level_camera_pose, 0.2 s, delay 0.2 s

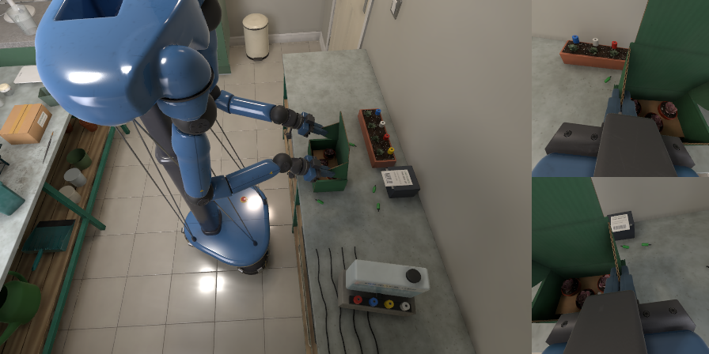R 223 1006 626, 88 47 8, 10 -1 -100, 6. L 219 1005 842, 89 46 -4, -5 1 -100, 7. Base. Camera 1161, -3 85 52, 100 4 0
R556752406588547508510499400006 L555751460589546496495501400007 B500500500

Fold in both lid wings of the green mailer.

R553756408596527498497501400004 L552756458596527506507498400004
